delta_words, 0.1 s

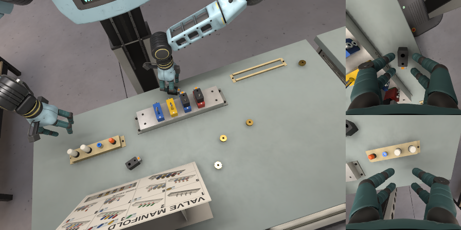R -466 593 265, 0 100 0, -99 0 -12, 35, tips 18 -25 131, 19 25 131, -19 25 131, -19 -25 131. L -106 705 483, 1 100 0, 22 0 98, 33, tips 19 25 131, 19 -24 131, -19 -25 131, -19 25 131. Base. Camera 763, -12 89 43, 99 14 0

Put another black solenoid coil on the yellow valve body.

R right 0 tipaway 0 close 1t500501500i500500500m500500500 L left 1 down 2 near 1 tipaway 0 open 3t500503500i500497500m500498500r500503500 B500500500
